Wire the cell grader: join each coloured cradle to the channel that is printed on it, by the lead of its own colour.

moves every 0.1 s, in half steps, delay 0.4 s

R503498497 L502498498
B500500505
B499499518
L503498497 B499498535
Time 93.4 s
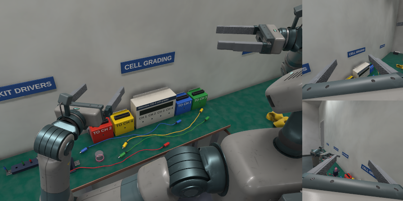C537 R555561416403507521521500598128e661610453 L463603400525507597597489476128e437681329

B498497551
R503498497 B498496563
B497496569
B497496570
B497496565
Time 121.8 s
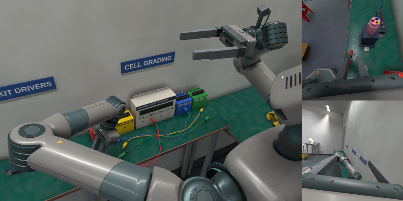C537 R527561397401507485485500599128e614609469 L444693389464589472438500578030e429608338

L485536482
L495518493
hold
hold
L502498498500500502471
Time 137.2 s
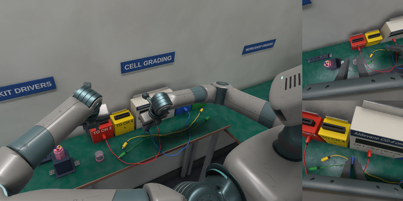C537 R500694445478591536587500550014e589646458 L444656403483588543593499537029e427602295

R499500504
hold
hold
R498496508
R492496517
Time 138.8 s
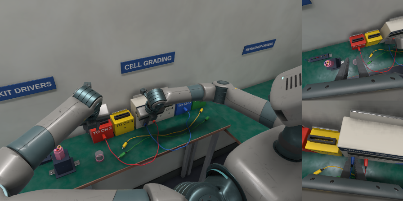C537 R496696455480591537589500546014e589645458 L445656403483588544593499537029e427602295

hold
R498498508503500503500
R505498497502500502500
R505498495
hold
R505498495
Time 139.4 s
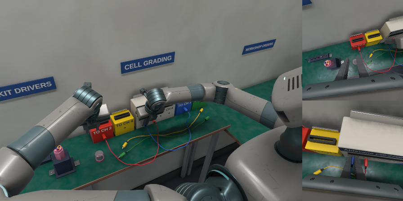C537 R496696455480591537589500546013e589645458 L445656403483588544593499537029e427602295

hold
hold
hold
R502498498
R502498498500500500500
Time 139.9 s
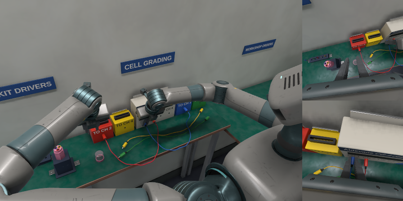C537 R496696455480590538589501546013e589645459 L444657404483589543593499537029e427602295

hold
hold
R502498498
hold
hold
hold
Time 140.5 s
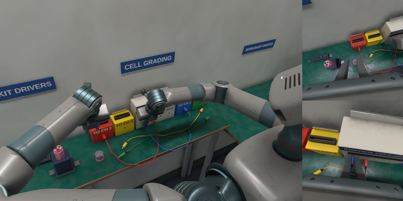C537 R496696455479590538589501546013e589645458 L444657403483589543593499537029e427602294

R502498498500500500516
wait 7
R504498501
hold
hold
hold
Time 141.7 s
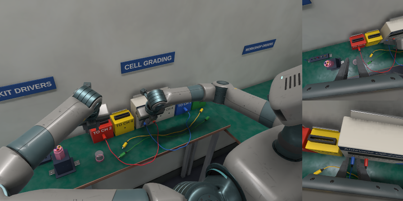C537 R496696455480590538589501546029e589645458 L444657403483589543593499537029e427602295

R505496497
R508486490
R516472483
R531458480500506500500
R550452487500512500500e515460516
R575458504500524500500e531442525
R597470526500532498497e553422537
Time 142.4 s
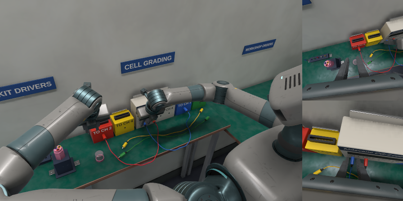C537 R497695454479590538589501546029e589644459 L444657403483589543593499537029e427602295

R616484542502542498500e564420537
R624490552502546498500e572428535
R627494555502548498500e575428531
R629494557500548498500e579440530
R629496557500550498500e583442525
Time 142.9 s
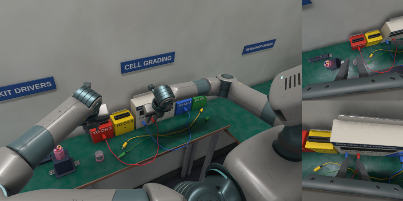C537 R509688455485590541594500534026e598633464 L444657403483588543593499537029e427602295

R629494557502550500497e582446518
R629496555502550498500e582456516
R629496555502548498500e583456512
R629492557502548498500e580460508
R627494557502548498500e585472507
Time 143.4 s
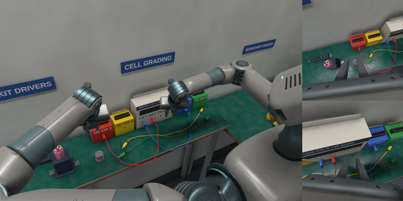C537 R535687466500589545600500500026e614620470 L444656403483588543593499537029e427602294

R623500554502546498500
R611502552502544498500
R591514541500534498500
R567524531500524498500
R539526519500512498500
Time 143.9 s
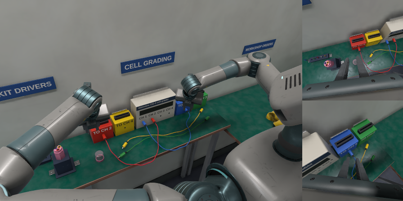C537 R563686479517588544593500464023e633613472 L444657403483588543593499537029e427603294

R520522513
R507514504
hold
hold
hold
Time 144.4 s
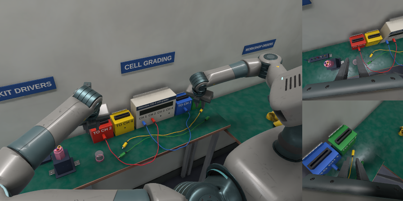C537 R576690485525588541586500449023e642616472 L445656403483588543593499537029e427603294

R511518517
R521540535
R528560547
R530564548502500502500e527534500
R523554534e516526500
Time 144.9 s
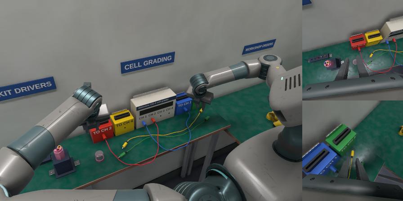C537 R576692486525588541586499449023e642617472 L444656403483588543593499537029e427603294

R514536520
R506520508
hold
hold
R502498498500500500477
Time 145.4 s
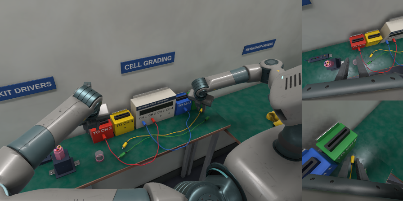C537 R581703494525588541586500448023e647623472 L445656403483589543593499537029e427602294

hold
hold
hold
hold
hold
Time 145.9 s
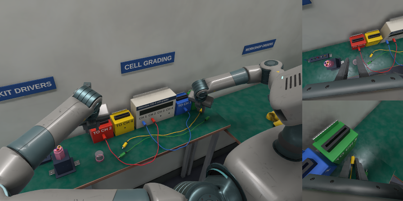C537 R581704495525588541586500448014e647623472 L445657403483589543593499537029e427602294

R502482498500494500500
R501466496500486500500
R495448487500474500500
R486442472500466500500
R470448452500458500500
R456458433500454500500e490470500
R445470418500452500500
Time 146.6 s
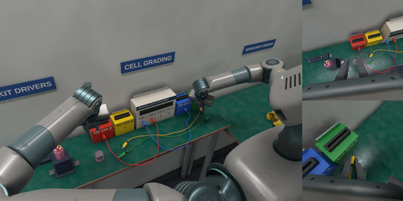C537 R581699494521588543590500456014e649621472 L445657403483589543593499537029e427602294

R436478412500452500500
R429486414498450500500
R425492422498450500500
R419496433498450500500e446494502
R415502442500450500500e444496502
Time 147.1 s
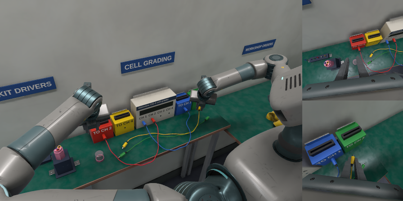C537 R572692481507587548599500484014e647615472 L445657403483589543593499537029e427603294

R408506455500450502500e441498497
R405512465500450502500
R409514476500456502500
R417512486500462502500
R434512500500472500500
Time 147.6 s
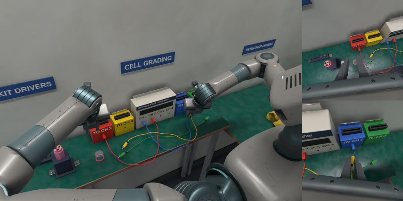C537 R554691468491588547598499520014e635614472 L444656403483588543593499537029e427602294

R450514511500480500500
R469510518
R484508515
R495502511500498502500
R499500504
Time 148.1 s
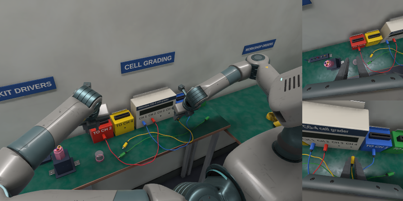C537 R538695466480588543590499544014e627617472 L444656403483588543593499537029e427603294

hold
hold
hold
hold
R500498508
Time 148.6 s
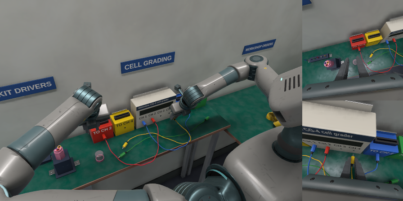C537 R535696468478588542589500546014e627618472 L444657403483588543593499537029e427603294

R496498518
R493498523
R491498521
R492498519
R492498519502500502500
R488498524503500503500
R487498530507500504500
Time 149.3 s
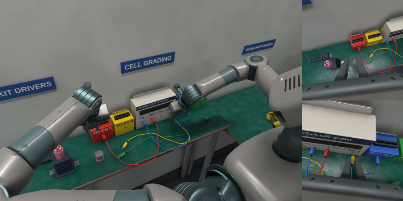C537 R534696471478588542589500546014e627618472 L444657403483589543593499537029e427603294

R488498528
hold
hold
hold
R500498508503500503500
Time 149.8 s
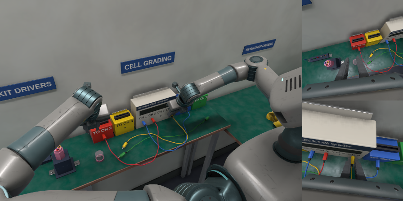C537 R532696474478588543588500547014e626619472 L445656403483588544593499537029e427603295

R505500497502502502500
R505500495
R505500495
hold
hold
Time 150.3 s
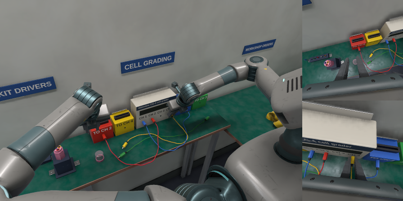C537 R532696474478588542588500547014e626619472 L444657403483589543593499537029e427603295

hold
hold
R505498497498500500515
hold
R505498497
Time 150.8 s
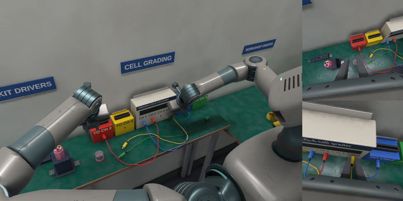C537 R532696474477587543589500546014e626619472 L444657403483589543593499537029e427603294

hold
hold
hold
R506484491e500486500
R514470483e502476498
R524454475500506500500
